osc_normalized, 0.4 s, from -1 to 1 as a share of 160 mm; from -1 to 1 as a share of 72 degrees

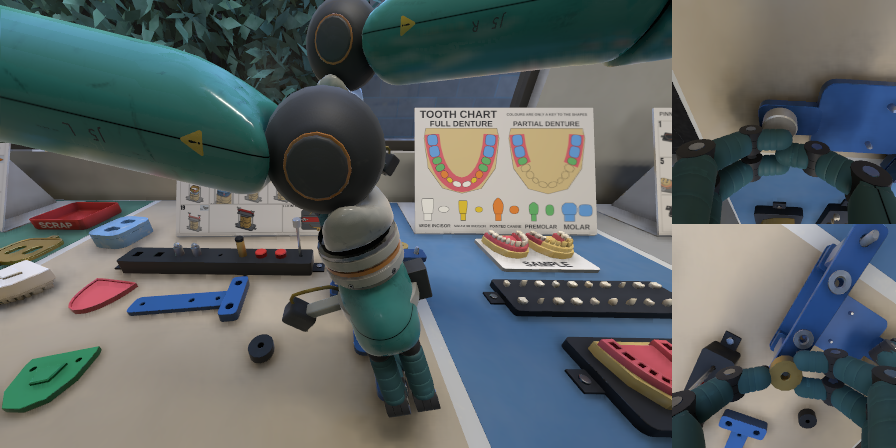R 468 -9 884, 1 0 -100, -84 -54 -1, 16, tips 0 -18 128, 12 15 131, -12 15 130. L 337 -74 824, -1 -35 -94, 100 -1 -1, 0, tips 0 2 127, 12 -2 128, -12 -2 130. Base. Head 0 28. Camera 199 0 1070, 88 0 -47, 0 -100 0

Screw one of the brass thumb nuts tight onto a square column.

[0.001, 0.000, 0.002, 0.003, -0.006, -0.681, 0.99, 0.000, 0.000, 0.000, 0.000, 0.000, 0.000, 0.000, 0.000, 0.000, 0.000, 0.000, 0.000, 0.000, 0.000, 0.000, 0.99, 0.000, 0.000, 0.000, 0.000, 0.000, 0.000, 0.000, 0.000, 0.000, 0.000, 0.000, 0.000, 0.000, 0.000]
